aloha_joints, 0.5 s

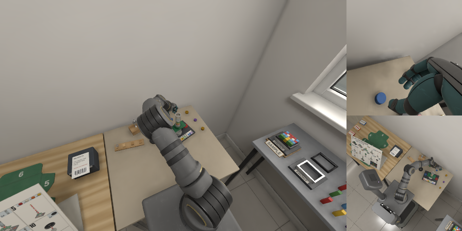R joints -21 58 -35 80 -12 33 80, 599 -118 69, 3 -2 -100, 40 -92 3, 31, tips 13 18 105, 17 61 105, 3 61 105. Torso joints 578. Base. Camera 13 127 749, 62 -27 -74, -40 -92 0
[-0.366, 1.009, -0.618, 1.399, -0.201, 0.571, 1.393, 0.38, 0.013, 0.018, 0.105, 0.017, 0.061, 0.105, 0.003, 0.061, 0.105, 0.578, 0.000, 0.000, 0.000]

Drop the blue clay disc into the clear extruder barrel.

[-0.351, 1.066, -0.609, 1.366, -0.193, 0.540, 1.409, 0.39, 0.013, 0.018, 0.105, 0.017, 0.061, 0.105, 0.003, 0.061, 0.105, 0.578, 0.000, 0.000, 0.000]
